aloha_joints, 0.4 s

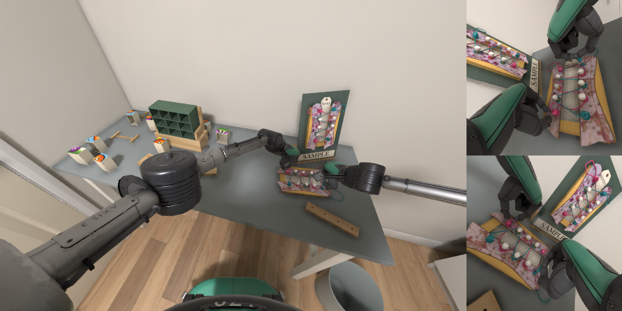R joints 94 80 -120 120 27 -51 76, 450 -346 42, 3 -12 -99, 99 -13 5, 0, tips 18 39 106, 19 50 108, 7 45 63, -10 43 56, -22 42 51. L joints 72 -17 -87 32 85 -38 -22, 544 -227 27, 2 -5 -100, -43 90 -6, 1, tips 15 -34 123, 16 -56 124, 6 -43 73, -10 -40 65, -21 -39 59. Torso joints 282. Base. Head 0 41. Camera 119 1 538, 69 0 -72, 0 -100 0
[1.261, -0.291, -1.515, 0.558, 1.479, -0.672, -0.392, 0.01, 0.015, -0.034, 0.123, 0.016, -0.056, 0.124, 0.006, -0.043, 0.073, -0.010, -0.040, 0.065, -0.021, -0.039, 0.059, 1.640, 1.394, -2.098, 2.088, 0.471, -0.882, 1.319, 0.00, 0.018, 0.039, 0.106, 0.019, 0.050, 0.108, 0.007, 0.045, 0.063, -0.010, 0.043, 0.056, -0.022, 0.042, 0.051, 0.282, 0.000, 0.000, 0.000, 0.000, 0.720]

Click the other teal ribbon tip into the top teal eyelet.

[1.247, -0.305, -1.509, 0.526, 1.488, -0.662, -0.422, 0.08, 0.017, -0.029, 0.126, 0.016, -0.061, 0.126, 0.006, -0.043, 0.074, -0.010, -0.040, 0.066, -0.021, -0.039, 0.060, 1.640, 1.392, -2.098, 2.083, 0.475, -0.878, 1.316, 0.00, 0.018, 0.046, 0.103, 0.020, 0.044, 0.104, 0.007, 0.045, 0.063, -0.010, 0.042, 0.056, -0.021, 0.042, 0.051, 0.281, 0.000, 0.000, 0.000, -0.001, 0.719]
